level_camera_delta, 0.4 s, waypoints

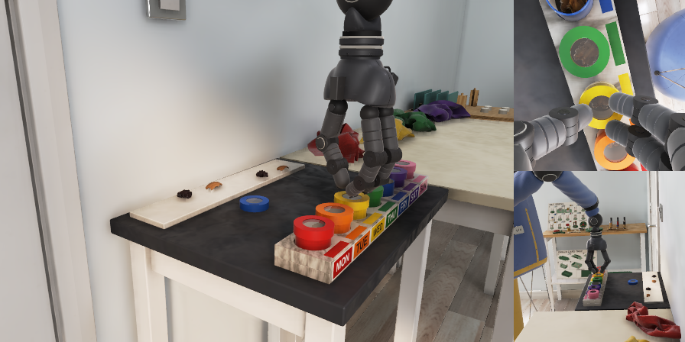R 144 189 605, 0 100 0, 58 0 -82, 14, tips 0 -18 176, 15 19 178, -15 17 178. Camera 274, 0 28 96, 100 -1 0

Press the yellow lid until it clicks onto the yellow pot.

R500504500t500499500i500499500m500500500
